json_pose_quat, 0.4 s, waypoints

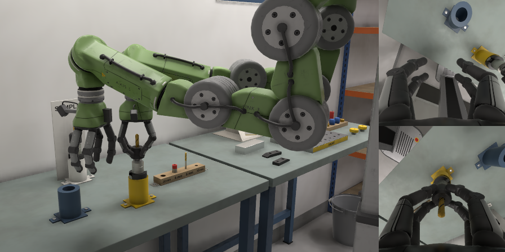R 529 51 1020, 0 0 -100, 83 55 0, 13, tips 19 -14 146, 18 15 145, -18 15 146, -18 -16 145. L 516 242 1046, 0 0 -100, 18 -98 0, 57, tips 18 37 147, 18 -37 146, -18 -36 146, -18 36 146. Base. Camera -98 909 1362, 46 -85 -25, -88 -47 1
{"right": {"position": [0.529, 0.051, 1.020], "rotation": [0.000, 0.473, 0.881, -0.002], "gripper": 0.013, "thumb": [0.019, -0.014, 0.146], "index": [0.018, 0.015, 0.145], "middle": [-0.018, 0.015, 0.146], "ring": [-0.018, -0.016, 0.145]}, "left": {"position": [0.516, 0.242, 1.046], "rotation": [0.001, -0.996, -0.090, -0.001], "gripper": 0.057, "thumb": [0.018, 0.037, 0.147], "index": [0.018, -0.037, 0.146], "middle": [-0.018, -0.036, 0.146], "ring": [-0.018, 0.036, 0.146]}, "base": [0.000, 0.000, 0.000]}

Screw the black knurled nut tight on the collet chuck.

{"right": {"rotation": [-0.001, 0.785, 0.620, -0.003], "gripper": 0.000, "thumb": [0.018, 0.006, 0.136], "index": [0.018, -0.014, 0.131], "middle": [-0.018, -0.015, 0.131], "ring": [-0.018, 0.013, 0.130]}, "left": {"rotation": [0.001, -0.996, -0.089, 0.000], "gripper": 0.058, "index": [0.018, -0.037, 0.147], "middle": [-0.018, -0.037, 0.146]}}
